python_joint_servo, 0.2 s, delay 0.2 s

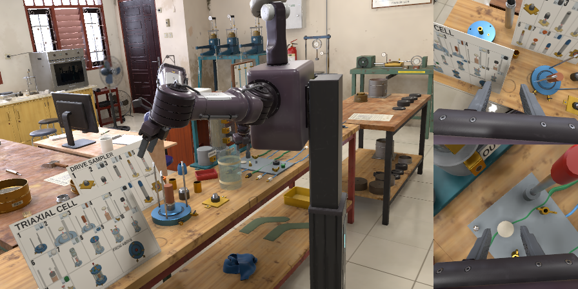R joints 81 70 -123 55 -42 10 -44, 444 -673 71, 15 -18 -97, -77 -64 0, 50. L joints 117 69 -97 134 -84 -8 -26, 456 244 375, 50 0 -87, 0 -100 0, 50. Torso joints 811. Base. Camera -287 1324 759, 39 -88 -28, -92 -38 -8
right.servo_j([1.414, 1.225, -2.152, 0.961, -0.730, 0.175, -0.775])
right.gripper.move(0.050)
left.servo_j([2.039, 1.210, -1.687, 2.335, -1.458, -0.133, -0.451])
left.gripper.move(0.050)
torso.move(0.811)
base.move(0.000, 0.000, 0.000)

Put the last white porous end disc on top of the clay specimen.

right.servo_j([1.413, 1.223, -2.151, 0.965, -0.731, 0.171, -0.772])
